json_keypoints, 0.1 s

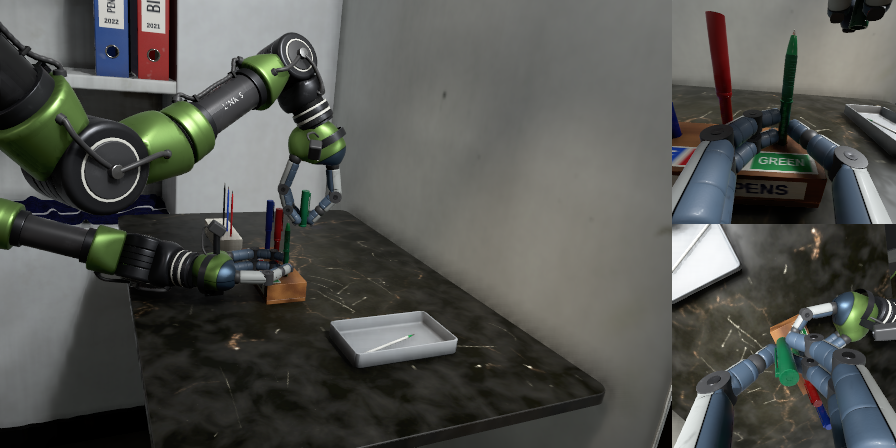R 583 99 921, -12 -2 -99, -96 24 11, 4, tips 0 -13 145, 12 10 147, -12 6 146. L 564 142 814, 100 9 0, 9 -100 -2, 4, tips 0 10 145, 12 -11 146, -12 -11 146. Base. Camera 347 -709 1161, 33 90 -29, 94 -31 9
{"right": {"points": [597.6, 101.1, 1039.6, 594.5, 95.9, 919.2, 571.5, 101.7, 921.9], "thumb": [0.0, -12.6, 145.1], "index": [11.5, 10.4, 147.1], "middle": [-11.5, 6.4, 145.8]}, "left": {"points": [444.8, 131.7, 813.5, 565.4, 130.3, 813.6, 563.3, 154.3, 814.0], "thumb": [0.0, 10.4, 145.5], "index": [11.5, -10.6, 146.0], "middle": [-11.5, -11.0, 146.0]}, "base": [0.0, 0.0, 0.000]}

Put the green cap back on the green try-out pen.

{"right": {"points": [586.3, 147.9, 1041.9, 583.3, 141.5, 921.7, 563.8, 145.7, 923.7], "thumb": [0.0, -10.0, 144.2], "index": [11.5, 6.2, 145.7], "middle": [-11.5, 6.3, 145.8]}, "left": {"points": [444.7, 132.2, 808.9, 565.2, 132.9, 809.0, 563.4, 152.8, 809.1], "thumb": [0.0, -3.2, 139.5], "index": [11.5, 4.1, 139.2], "middle": [-11.5, 0.7, 141.4]}, "base": [0.0, -0.2, 0.000]}
